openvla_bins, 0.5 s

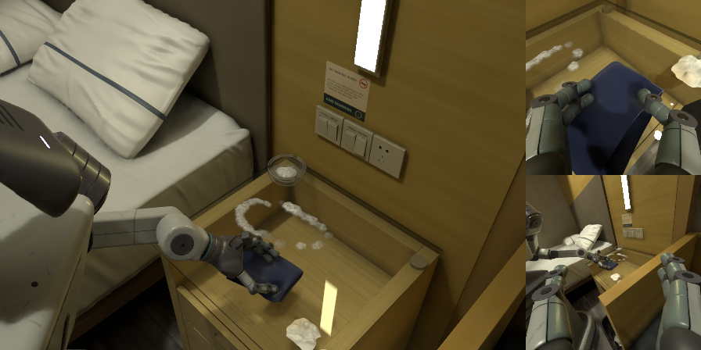R 198 339 501, -17 -60 78, 97 1 23, 126, tips 0 -75 146, 12 74 147, -12 74 147. L 18 212 1073, 79 38 47, 4 75 -66, 64, tips 0 44 146, 12 -39 147, -12 -35 146. Camera 904, -1 -74 -67

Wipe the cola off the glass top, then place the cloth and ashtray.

128 128 128 128 128 128 255 128 128 128 128 128 128 128 128 128 71 92 168 127 103 106 126 128 128 128 128 129 128 128 128 128
